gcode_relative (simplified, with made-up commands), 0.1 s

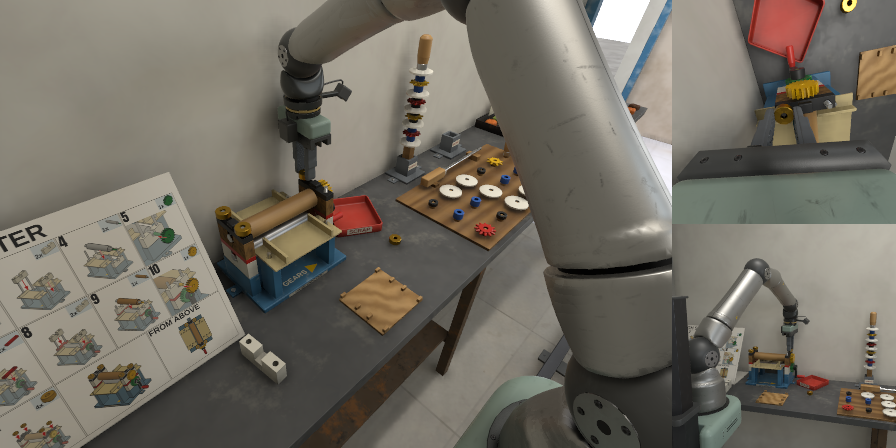R 630 -145 177, 0 0 -100, -99 11 0, 25. Base. Camera 111 284 569, 55 -56 -62, -70 -72 2

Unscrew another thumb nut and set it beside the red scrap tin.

G91 G1 X0.0 Y0.0 Z0.0 A0.0 B0.0 C11.9 S0.0
